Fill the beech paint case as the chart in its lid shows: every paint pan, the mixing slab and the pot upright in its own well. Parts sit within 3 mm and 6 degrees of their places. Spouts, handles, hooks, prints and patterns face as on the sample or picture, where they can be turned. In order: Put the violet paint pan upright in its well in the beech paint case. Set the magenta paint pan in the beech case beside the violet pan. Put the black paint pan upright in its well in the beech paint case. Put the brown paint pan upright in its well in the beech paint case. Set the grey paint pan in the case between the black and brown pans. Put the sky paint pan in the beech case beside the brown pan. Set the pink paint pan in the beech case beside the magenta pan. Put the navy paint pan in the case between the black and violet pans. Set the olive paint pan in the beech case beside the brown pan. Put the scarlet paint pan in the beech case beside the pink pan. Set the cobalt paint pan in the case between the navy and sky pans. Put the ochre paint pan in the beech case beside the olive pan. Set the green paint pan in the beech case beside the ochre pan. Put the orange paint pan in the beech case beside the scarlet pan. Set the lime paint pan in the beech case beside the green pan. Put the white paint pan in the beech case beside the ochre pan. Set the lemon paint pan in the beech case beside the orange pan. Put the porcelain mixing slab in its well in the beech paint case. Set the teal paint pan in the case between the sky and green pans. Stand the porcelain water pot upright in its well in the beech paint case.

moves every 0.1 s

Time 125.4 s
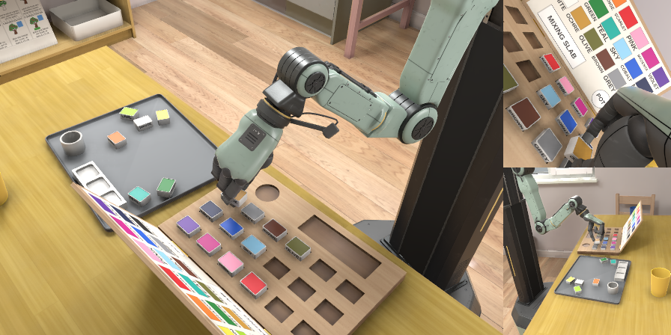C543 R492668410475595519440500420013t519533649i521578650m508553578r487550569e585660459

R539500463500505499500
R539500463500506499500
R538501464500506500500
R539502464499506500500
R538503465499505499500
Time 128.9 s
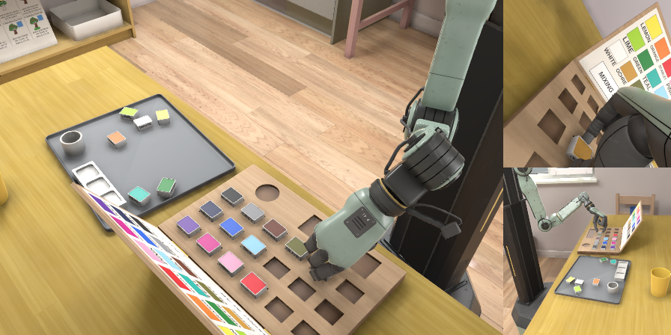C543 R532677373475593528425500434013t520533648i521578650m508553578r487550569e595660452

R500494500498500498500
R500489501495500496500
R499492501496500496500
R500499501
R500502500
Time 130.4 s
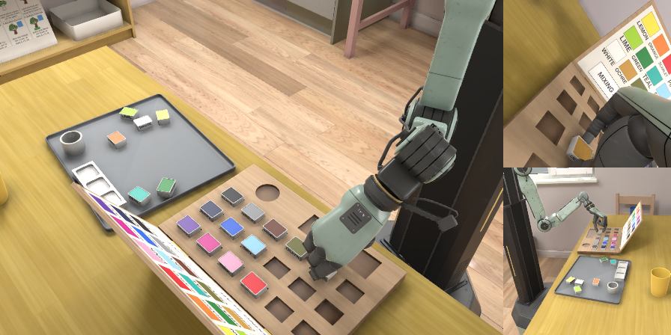C543 R532677373479595524425500434014t519533648i521579650m508553578r487550569e595660452

Rt500499500i500501500
Ri500501500
R500501500t500499500i500501500
Rt500496500i499505500
hold
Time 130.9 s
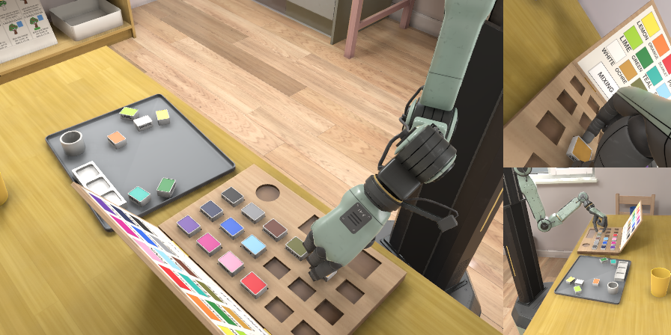C543 R532677373479595524425500434018t519530649i520581650m508553578r487550569e595660452

Rt500497500i499506500
Rt500500499
R500498500t500501500
R500493500
R495488503499503500500m500500503r500499503
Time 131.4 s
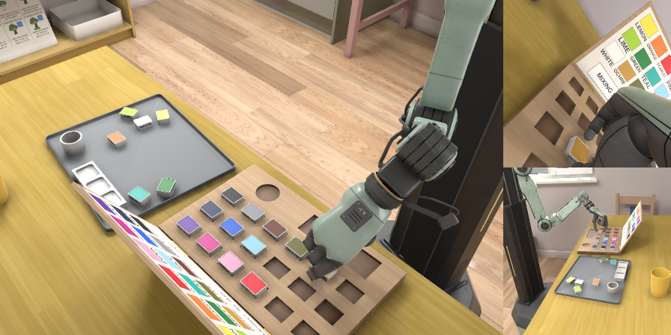C543 R532675373479595524425500434021t519529648i520586650m508553578r487550569e595660452

R486484509498507499500i500499500m500500507r500499506
R476484517498510498500t500499500m500500507r500499507
R467488523497512497500m500500507r500499507
R461492527496513498500m500500503
R459495529496514498500m500500503r500499503
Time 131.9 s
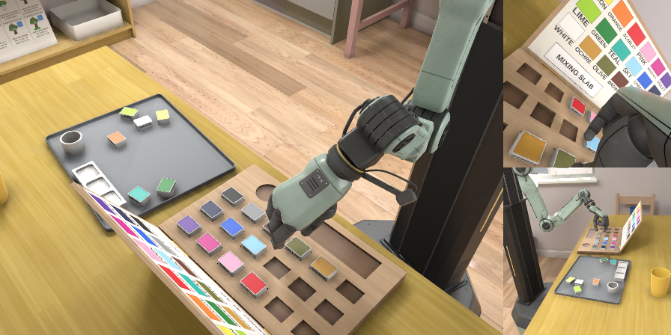C543 R516668384488597521412500452021t519528649i520585650m508552587r487549579e589659449

R460498529497514498500m499500502
R459499528497514499500m499500502r500500501
R459500528496514499500m500500502
R459500529496514499500
R460500529496514500500m500500501
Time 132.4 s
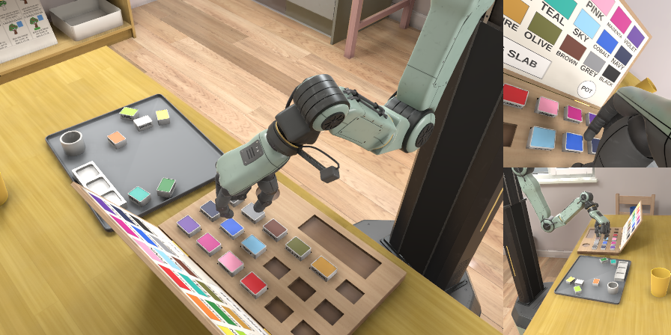C543 R494668400497599515403501477021t519528648i520585650m508552589r487548580e580657449

R460500529496514500500
R460500529496514501500
R460500528496514501500
R460501528496514501500
R460502529496514501500
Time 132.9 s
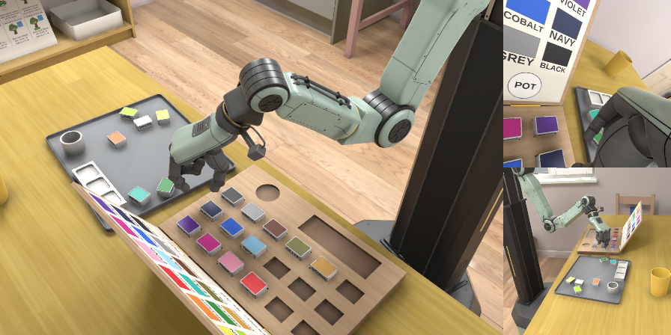C543 R472669415501600507400501503021t519528648i520585650m508552589r487548580e568654449

R461504528496514501500
R464506526496513501500
R470508522497511502500
R478509516498509502500
R487508509498506502500
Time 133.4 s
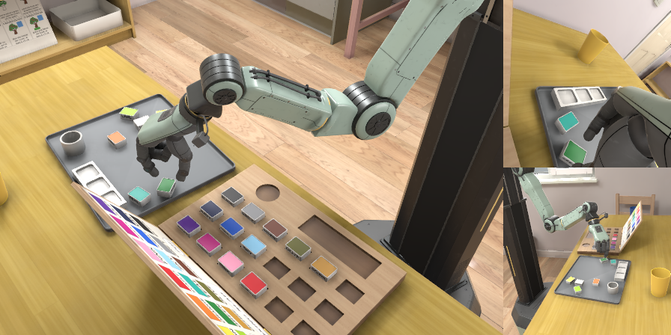C543 R455672427501600500403501524021t519528648i520585650m508552589r487548580e559651451

R494505503499503501500
R499503501
R500501500
hold
hold
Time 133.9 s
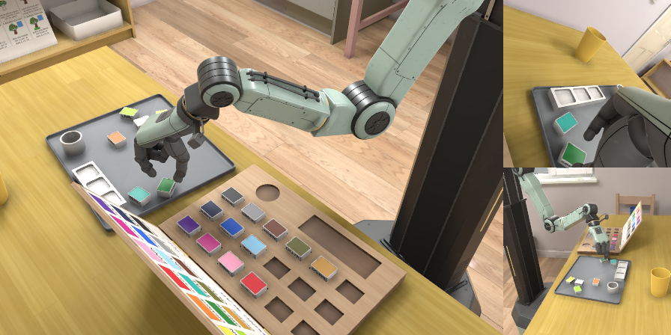C543 R454674428500600500403500526021t519528648i520585650m508552589r487548580e558651452

R500506499
R500513499
R500514500
R500511500
R500507500
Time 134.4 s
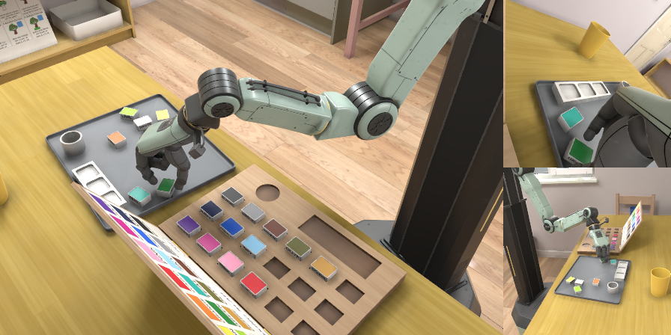C543 R454679427500600500403500526021t519528648i520585650m508552589r487548580e560651452

R500505500
hold
hold
Rt500501500i500498500
Rt500504500i500495500
hold
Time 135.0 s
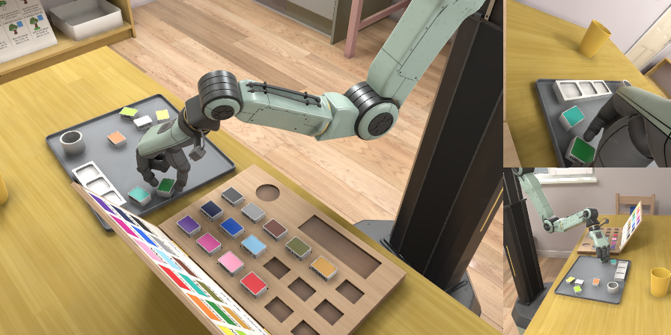C543 R454680427500600500403500526019t519529648i520584650m508552589r487548580e560652452

Rt500504500i500494500
Rt500504500i501494500
hold
Rt500501500i500498500
Rt501504499i501495498m500500498r500500498
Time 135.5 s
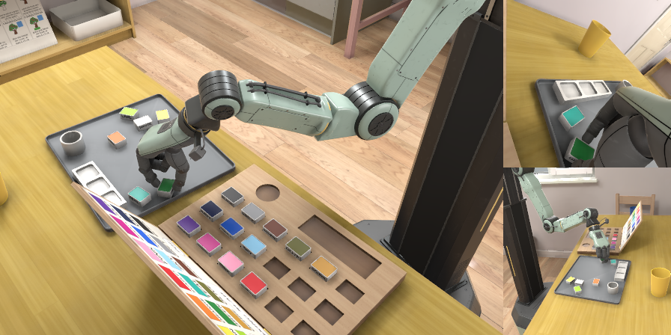C543 R454680427500600500403500526014t519532649i521579651m508552589r487548580e560652452

R500499500t501506499i501493498m500500496r500500496
R500496500t501508498i501492498
R501490499500499500500m500500496r500500496
R506483495500495500500m500500496r500500497
R513478488500492500500t500507499m500500496r500500497
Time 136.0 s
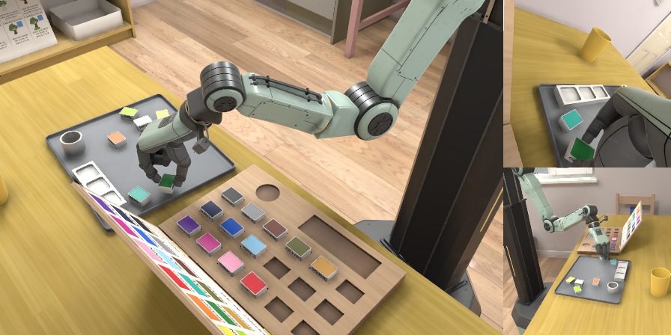C543 R456675426500600500402500521012t520533648i521577650m508552583r487548574e560651452

R522479479500489500500m500500496r500501497
R529483472500487500500
R534490468500486499500m500500497r500501497
R535495466500486499500
R536499466500486499500m500501498r500501498
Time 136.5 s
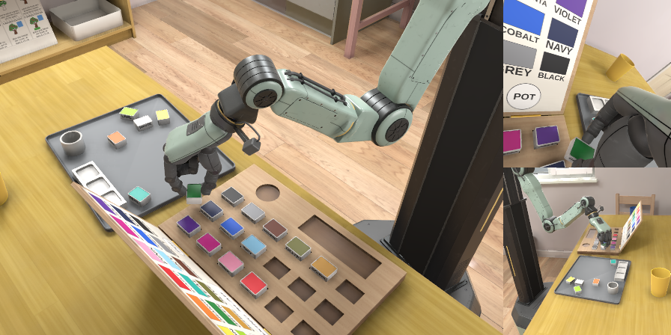C543 R473668410500600500400500496013t519533649i521577650m508553579r487550570e567654450

R536500466500485499500
R536500466500485499500
R536500465499486500500
R536501465499486500500
R535500466499486499500
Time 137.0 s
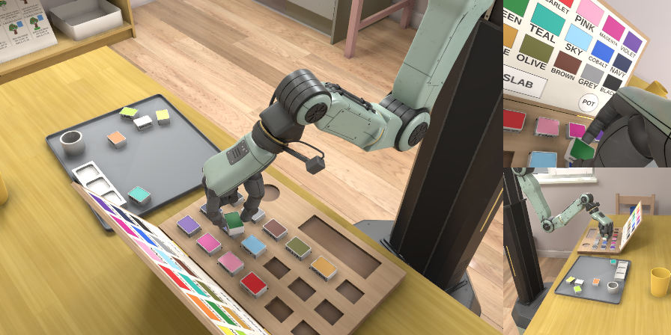C543 R493668391499600500405499469013t519533649i521577650m508553578r487550569e577657449

R535500466500486499500
R535501466500486499500
R535502466499485499500
R535503467499486499500
R534504469499487499500
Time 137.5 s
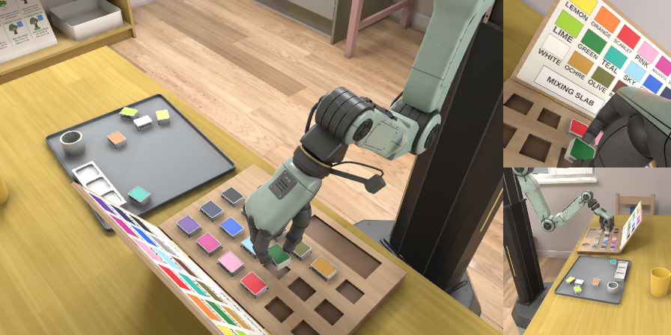C543 R512669373500600500416500445013t519533649i521577650m508553578r487550569e583658447

R530505471500488499500
R523507478500490500500
R515509485499493500500
R507508493499496499500
R502504498
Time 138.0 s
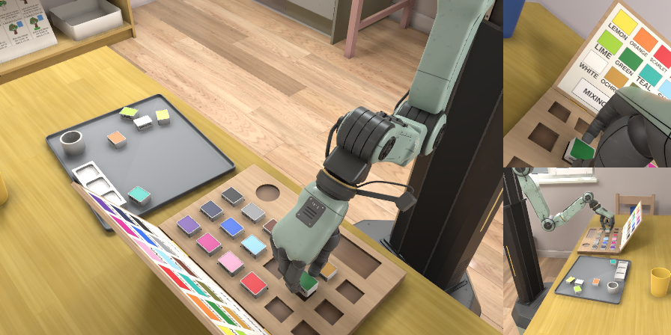C543 R522673364500600500425500434013t519533649i521577650m508553578r487550569e586658447

R500502500
hold
hold
hold
R499502500t502507498i501494499
R498504500500501501500
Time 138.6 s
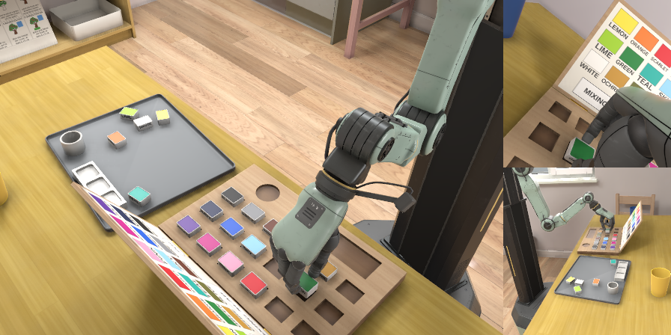C543 R522674364500600500425500434013t519533649i521577650m508553578r487550569e586658447

R498504500
R500504500
R500505501
R500506501
R500504500
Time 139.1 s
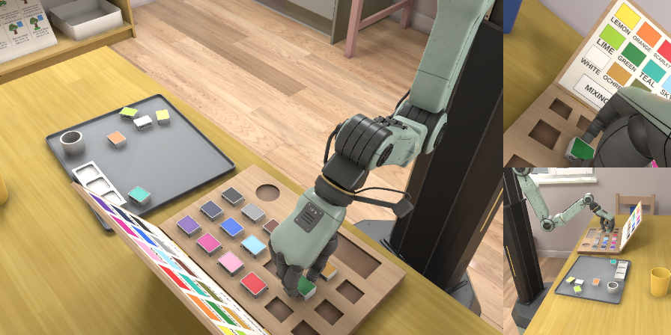C543 R521676364499600500424500435013t520534648i521578651m508553578r487550569e587659448

hold
hold
Rt500505499i500494499
Rt500502500i500498500
Rt500499500i500501500
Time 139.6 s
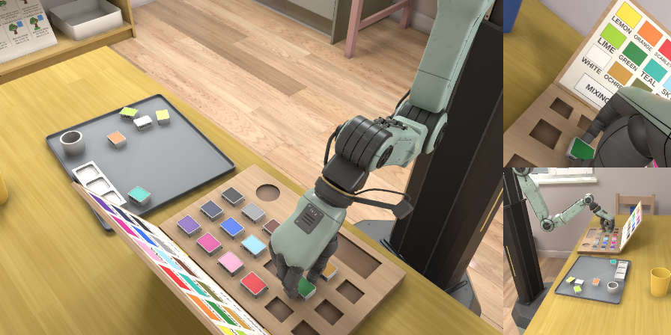C543 R521677364499600500424500435014t520533649i520578651m508553578r487550569e587659448

hold
Rt500499500i500501500
Rt500499500i500501500
Rt500497500i499503500
Rt500495500i499507499m500500502r500499503
Rt500496500i499506499m500498505r500499506
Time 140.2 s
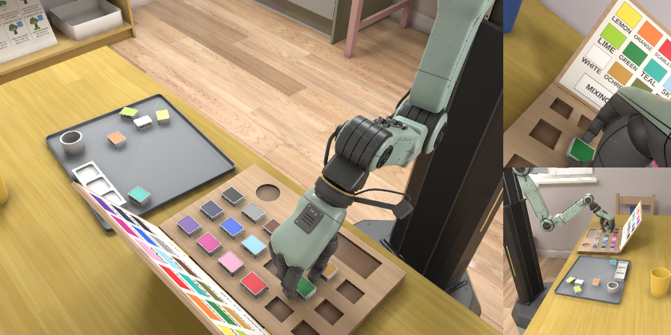C543 R521677364499600500424500435019t520529649i520582651m508553578r487550570e587659448

Rt500499500i500502499m500498506r500498507
Rm500500508r500499506
R500496500m500500503r500499505
R499490502m500500503r500500503
R492485508m500500503
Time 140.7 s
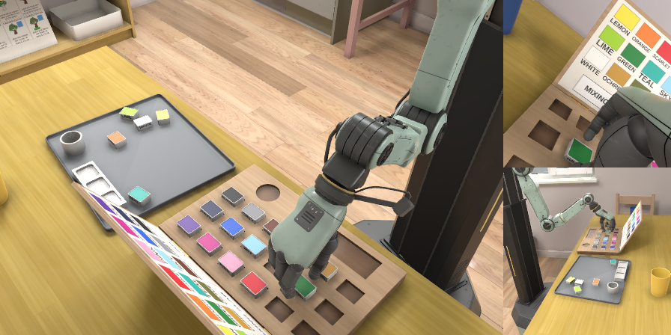C543 R521675364499600500424500435021t520528649i520585650m508552586r487548579e586658448

R483484516t499500500r500500501
R475486526
R468490533
R465494536
R464497536
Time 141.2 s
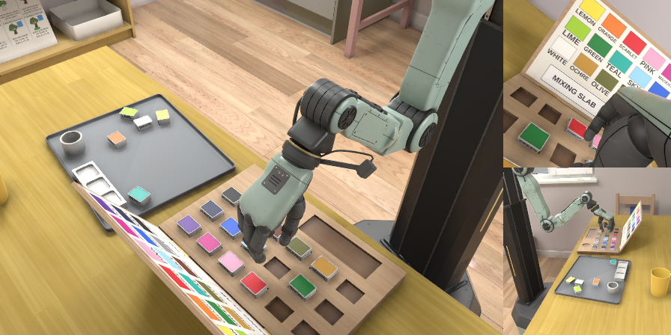C543 R507668378500600500424500435021t519528649i520585650m508552589r487548580e581658450

R464500537
R464501537501500500500
R464500537
R464499536
R465500536
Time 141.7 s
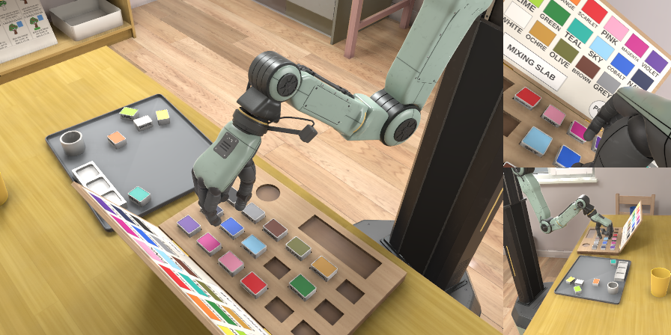C543 R487668399500600500424500435021t519528649i520585650m508552589r487548580e572656454

R465500536
R464500537
R464500537
R464500537
R464500536
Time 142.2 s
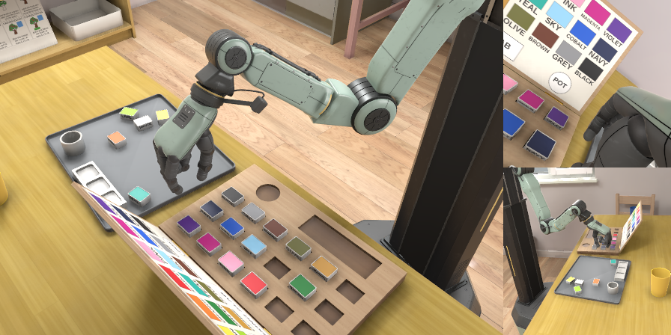C543 R467668419500600500424500435021t519528649i520585650m508552589r487548580e560652459

R465500536
R465500536
R465499537
R465499537
R464500537
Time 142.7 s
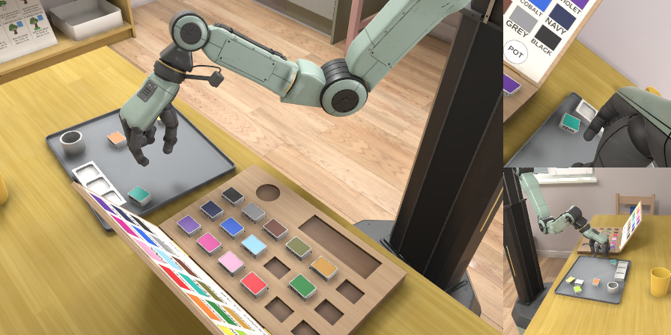C543 R447668439500600500424500435021t519528649i520585650m508552589r487548580e545645466

R464501536
R465502536
R465502536
R466504534
R470507531
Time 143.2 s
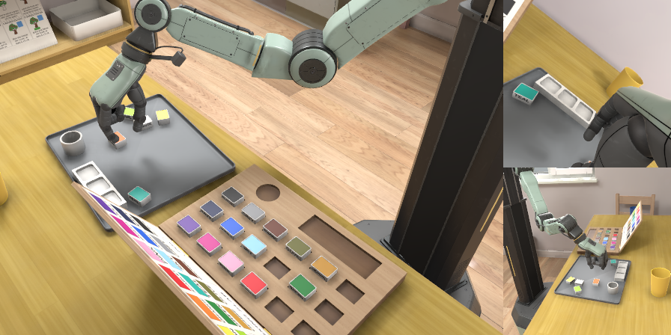C543 R427670459501600500424500435021t519528649i520585650m508552589r487548580e530632475

R477509524
R484508516
R492506507
R497504502
hold
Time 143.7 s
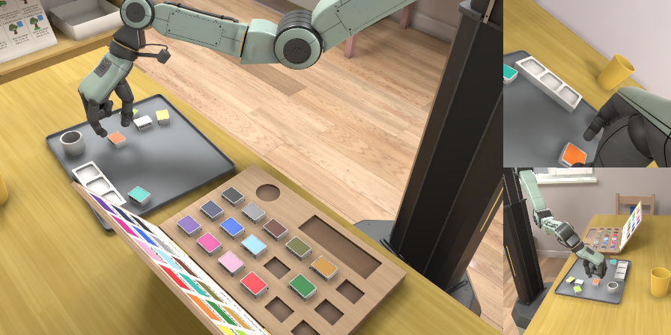C543 R420674467500600500424500435021t519528649i520585650m508552589r487548580e524625479

R500500500500500500500
hold
R500500500
R500502500
R500507500500501500500
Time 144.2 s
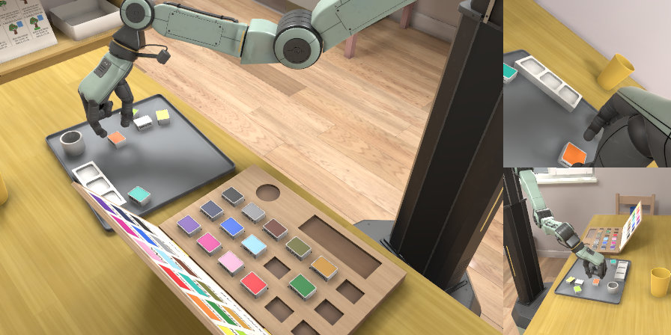C543 R419674467500600500424500435021t519528649i520585650m508552589r487548580e524625479

R500512500
R501513499
R500511500
R500508500
R500504500
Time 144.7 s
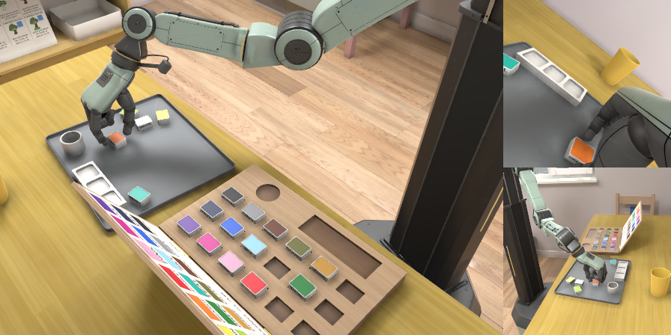C543 R420680467500600500424500435021t519528649i520585650m508552589r487548580e524625479

hold
hold
Rt500501500
R500500500t500505500i500497500
Ri500493500
Rt500504500i501491500
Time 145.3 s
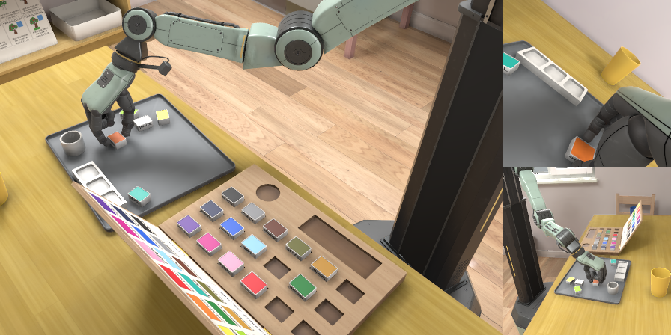C543 R419680467500600500424500435015t519532649i520581650m508552589r487548580e524625479

Rt500504500i500497500
Rt500501500i500501500
Rt500505499i500498499m500500499r500500498
Rt501505499i501495499m500500496r500500496
R500499500t501506499i501493499
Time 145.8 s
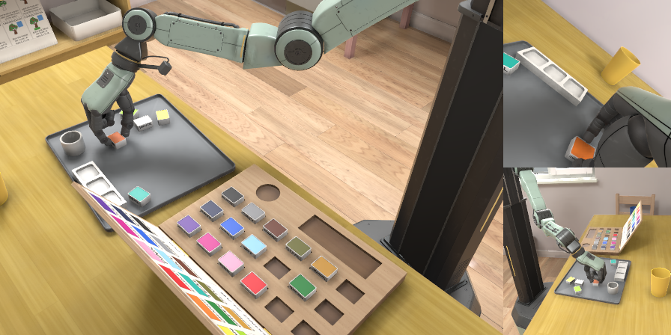C543 R419680467500600500424500435013t519534649i520579650m508552588r487548578e524625479

R500495500m500500496r500500496
R501489499m500500496r500500497
R506482493m500500496r500500497
R513478485m500500496r500500497
R521479474
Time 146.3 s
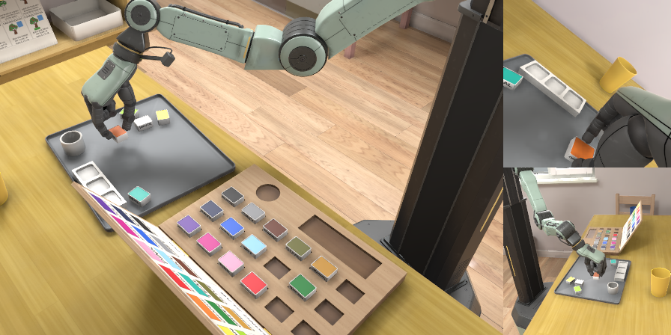C543 R423672462500600500424500435012t520534649i521578650m508552581r487548572e527628477

R528484465m500501497r500501497
R531491460
R532496458
R533499459m500500499r500502499
R534500459
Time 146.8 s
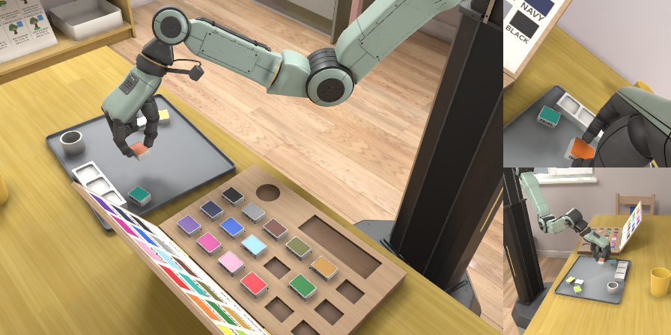C543 R441668441499600500424500436013t520534649i521578650m508553578r487550570e540641467

R533501459
R533501458
R533500459
R533500459
R532500459
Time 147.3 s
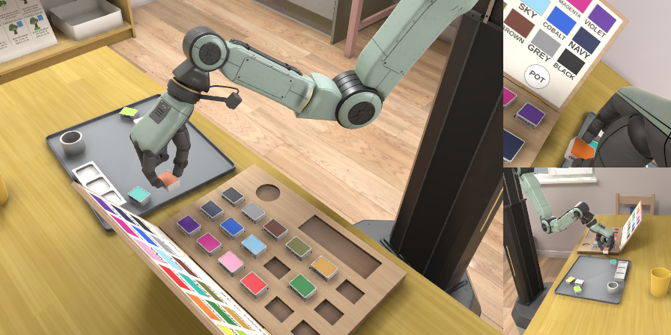C543 R459668418500600501424500436013t520534649i521578650m508553578r487551569e553649458

R532500460
R533500460
R533500459
R533500459499499500500
R533500459
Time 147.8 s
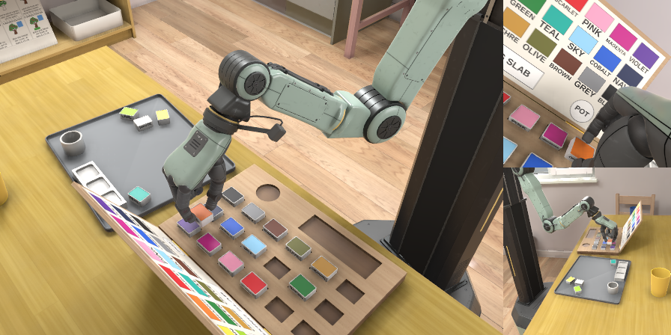C543 R477668396499600500424500435013t520534649i521578650m508553578r487551569e564653451

R532500460
R532500460
R532500459
R533500459
R533501460
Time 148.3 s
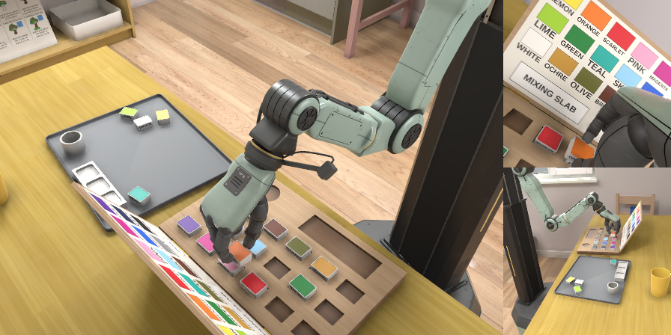C543 R496668373500600500424500435013t520534649i521578650m508553578r487551569e572654445

R533502460
R531504462
R528506465
R521507474
R514508482
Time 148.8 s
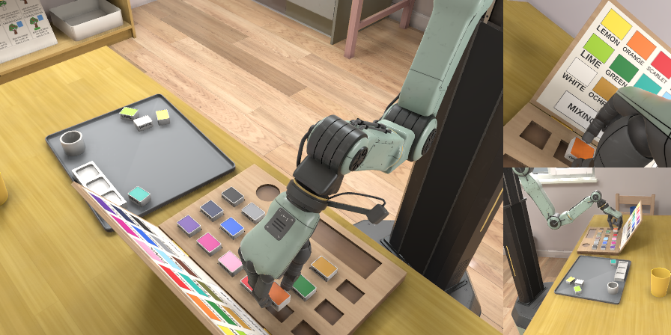C543 R510671355500600500424500435013t520534649i521578650m508553578r487551569e577654438

R507507491
R502505498
hold
hold
hold
R499502501500499500500
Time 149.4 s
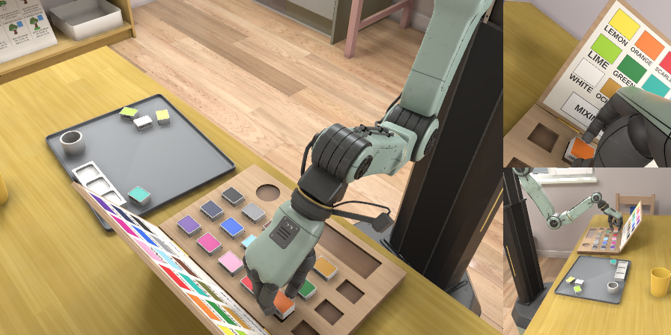C543 R511673354500600500424500435013t520534649i521578650m508553578r487551569e578654438

R499504501500498500500
R500505501
R500505500
R500505500
R500506500
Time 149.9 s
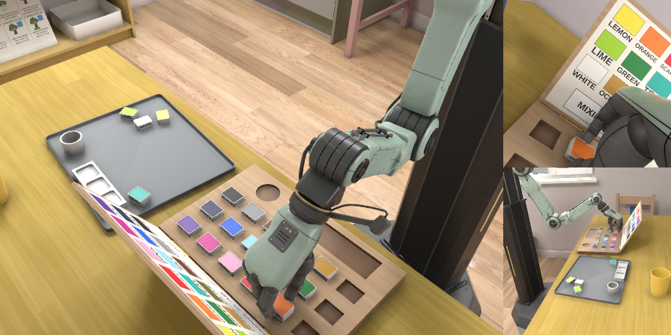C543 R511676354500600500425500433013t520534649i521578650m508553578r487551569e579655439

hold
hold
hold
R500500500t500505499i500496499
Rt500502500i500499500
Rt500499500i500501500
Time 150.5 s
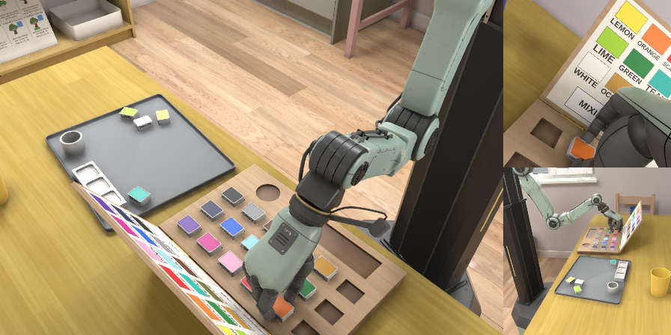C543 R511677354500600500425500434013t520534649i520579650m508553578r487551569e579655439

hold
Rt500499500i500501500
Rt500499500i500501500
Rt500497500i499503500
Rt500495500i499505500
Ri500503500m500500501
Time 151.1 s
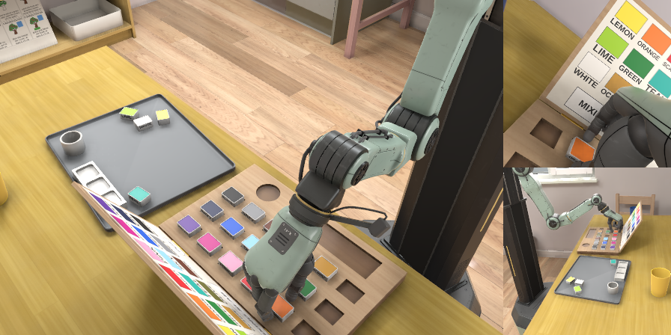C543 R511677354500600500425500434020t519529649i520584650m508553578r487551569e579655439

Rt500498500i500501500m500499505r500498505
Rm500500507r500499506
R500495500m500500507r500499506
R499490502501500500500m500500505r500499505
R493485511501498500500m500499504r500499504
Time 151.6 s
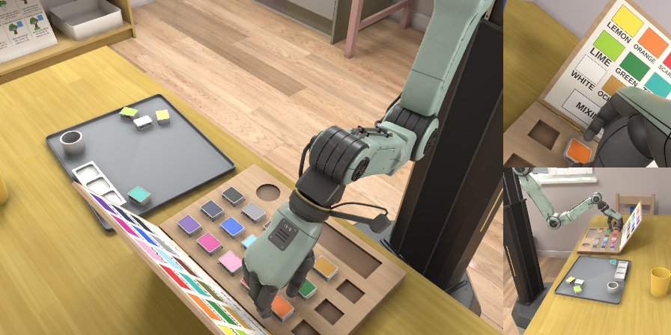C543 R511674355500600501426500433021t519528649i520584650m508552586r487549577e579655439

R486483521501497501500m499500503r500499503
R479486532500496501500
R474490541501496500500r500500501
R472495545501496500500m500500501
R471498545501495501500
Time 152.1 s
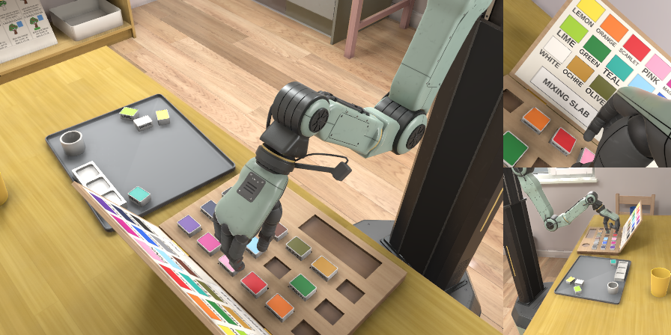C543 R498668375498600501431500428021t519528649i520584650m508552589r487548579e574655445

R471500545501495501500
R471500545502496501500
R472500545502496501500
R471500545501495501500
R471500545501495501500
